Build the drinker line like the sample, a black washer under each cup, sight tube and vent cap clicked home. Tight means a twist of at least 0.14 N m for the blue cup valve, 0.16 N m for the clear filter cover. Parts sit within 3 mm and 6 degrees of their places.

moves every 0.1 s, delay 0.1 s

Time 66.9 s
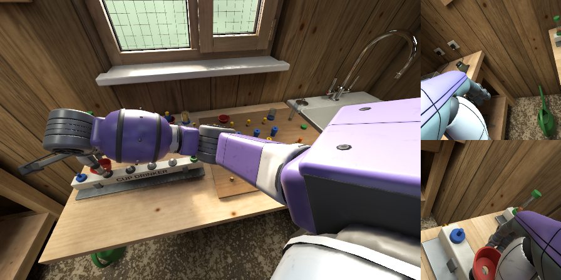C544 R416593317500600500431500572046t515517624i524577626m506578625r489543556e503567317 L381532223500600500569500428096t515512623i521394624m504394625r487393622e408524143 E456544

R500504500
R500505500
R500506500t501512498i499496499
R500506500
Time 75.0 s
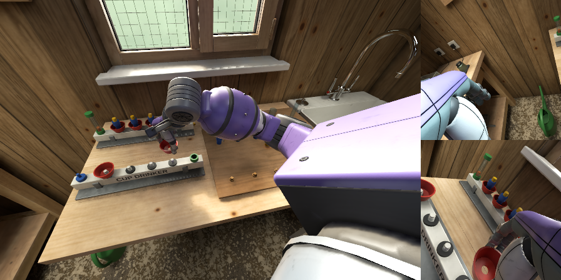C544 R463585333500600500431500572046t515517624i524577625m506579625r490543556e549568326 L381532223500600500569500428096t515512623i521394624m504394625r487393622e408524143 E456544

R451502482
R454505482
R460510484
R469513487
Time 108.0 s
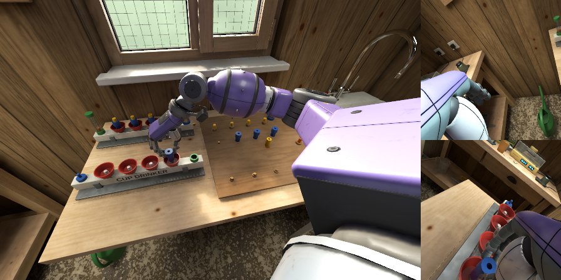C544 R466589330500600500405500470018t516528624i524562625m507561625r490543556e561551331 L381532223500600500569500428096t515512623i521394624m504394625r487393622e408524143 E456544

R501499500
hold
R500501499
hold
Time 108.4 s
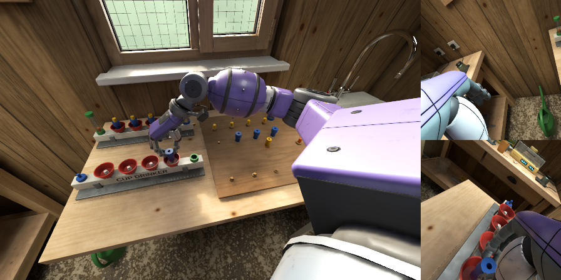C544 R466589330500600500405500470018t516528624i524562625m507561625r490543556e561550331 L381532223500600500569500428096t515512623i521394624m504394625r487393622e408524143 E456544

R500502500
R500502500
R500503500
hold
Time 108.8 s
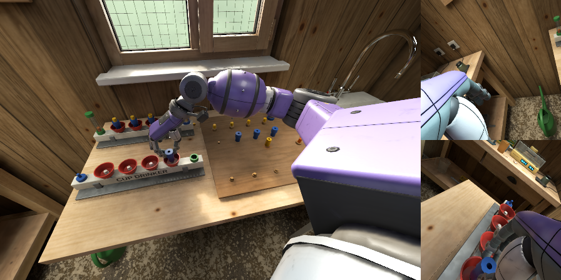C544 R466589330500600500405500470018t516528624i524562625m507561625r490543556e561551331 L381532223500600500569500428096t515512623i521394624m504394625r487393622e408524143 E456544

R501502500t501516495m499493497
R500500499
hold
hold
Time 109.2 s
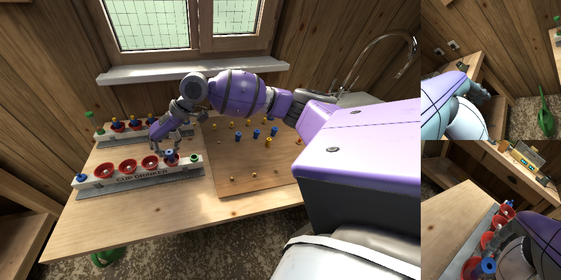C544 R466589330500600500405500470018t516529624i524562625m506561625r490543556e561551331 L381532223500600500569500428096t515512623i521394624m504394625r487393622e408524143 E456544

R498499498
hold
hold
R500501500
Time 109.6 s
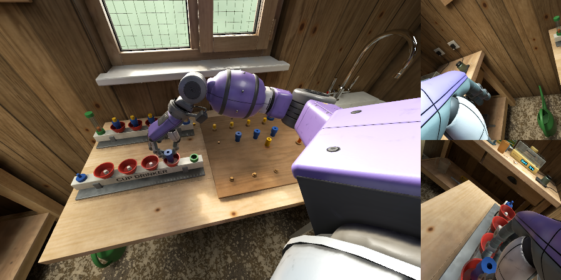C544 R466589329500600500405500470018t516529624i524562625m506561625r490543556e560551331 L381532223500600500569500428096t515512623i521394624m504394625r487393622e408524143 E456544

R500502500
R500502500
R500503500t500515495
R501502501
R500501502
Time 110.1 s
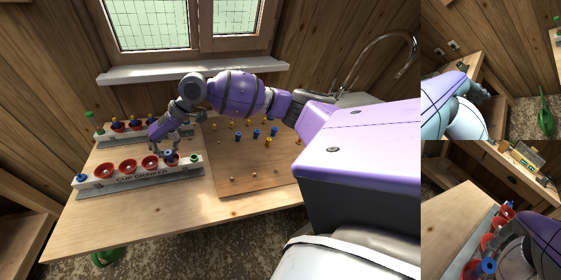C544 R466589329500600500405500470017t516529624i524562625m506561625r490543556e560551331 L381532223500600500569500428096t515512623i521394624m504394625r487393622e408524143 E456544

R499500500
R500501499
hold
R500502500
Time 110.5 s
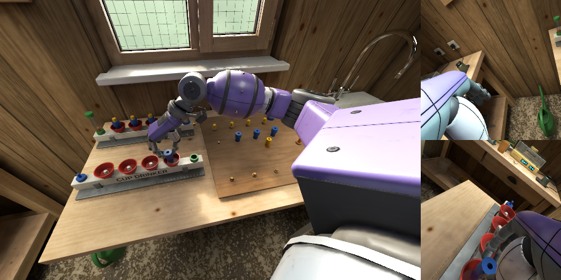C544 R465589329500600500405500470018t515529624i524561625m506561625r490543556e560551331 L381532223500600500569500428096t515512623i521394624m504394625r487393622e408524143 E456544

hold
hold
R499501502
R500501501
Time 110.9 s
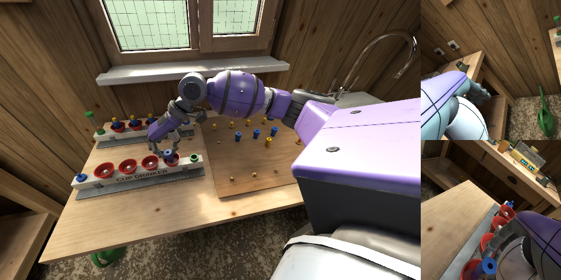C544 R465589329500600500405500470017t515529624i524561625m506561625r490543556e560551331 L381532223500600500569500428096t515512623i521394624m504394625r487393622e408524143 E456544

hold
hold
hold
R500502501
